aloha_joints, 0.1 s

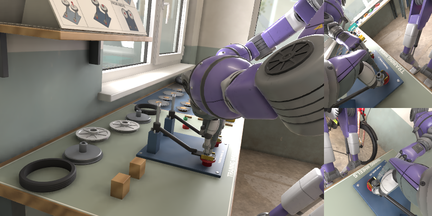R joints 62 48 -81 111 82 -53 -59, 298 -77 58, 1 -1 -100, -33 95 -1, 15, tips 15 25 125, 15 68 125, 6 43 73, -10 40 66. L joints 46 47 -62 113 72 -59 -51, 296 74 61, -1 1 -100, 17 99 0, 15, tips 15 -26 124, 15 -68 126, 6 -43 71, -10 -40 65. Torso joints 472. Base. Camera 231 756 349, 29 -92 -27, -94 -33 10
[0.808, 0.819, -1.080, 1.979, 1.261, -1.024, -0.895, 0.16, 0.015, -0.026, 0.124, 0.015, -0.068, 0.126, 0.006, -0.043, 0.071, -0.010, -0.040, 0.065, 1.088, 0.846, -1.406, 1.930, 1.423, -0.918, -1.028, 0.16, 0.015, 0.025, 0.125, 0.015, 0.068, 0.125, 0.006, 0.043, 0.073, -0.010, 0.040, 0.066, 0.472, 0.000, 0.000, 0.000]

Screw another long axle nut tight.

[0.615, 0.868, -0.981, 2.122, 0.871, -0.873, -0.346, 0.16, 0.015, -0.025, 0.124, 0.015, -0.068, 0.126, 0.007, -0.042, 0.072, -0.010, -0.040, 0.066, 1.188, 0.714, -1.452, 1.793, 1.582, -1.185, -1.439, 0.16, 0.015, 0.025, 0.125, 0.014, 0.067, 0.125, 0.006, 0.043, 0.074, -0.010, 0.040, 0.066, 0.472, 0.000, 0.000, 0.000]
